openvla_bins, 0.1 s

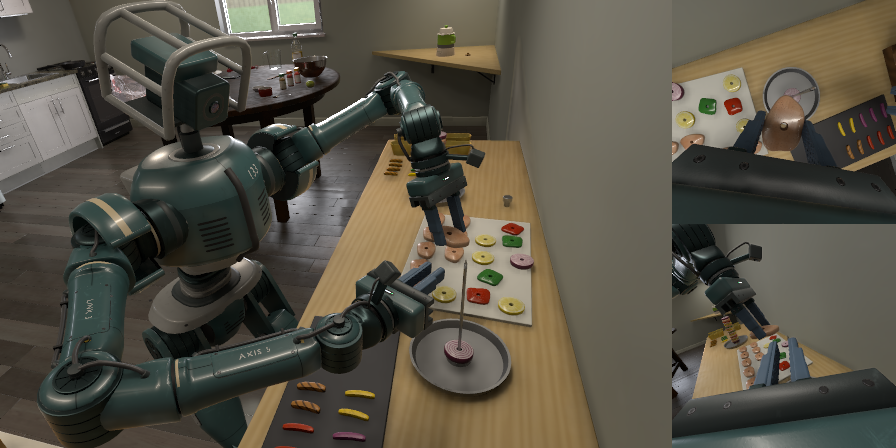R 153 79 684, 72 -37 59, 69 32 -65, 14. L 216 16 807, 31 92 24, -75 39 -54, 51. Base. Camera 704, -9 -86 -50

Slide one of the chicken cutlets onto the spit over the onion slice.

128 128 128 128 128 128 33 128 128 127 128 128 128 116 128 128 128
